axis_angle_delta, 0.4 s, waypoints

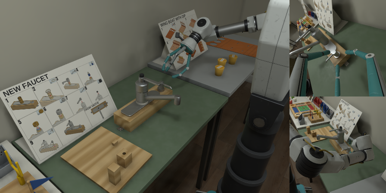R 516 -205 141, 19 73 -65, 28 -68 -68, 61, tips 0 -37 199, 32 19 199, -32 18 199. Base. Camera -90 700 718, 53 -63 -56, -76 -64 0

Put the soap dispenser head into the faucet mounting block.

position: 0.0 -1.7 2.1; rotation: -0.88 -0.47 -0.06 20.5; gripper: 6.1; thumb: 0.0 0.0 0.0; index: 0.0 0.0 0.0; middle: 0.0 0.1 0.1
base: 0.0 0.0 0.0
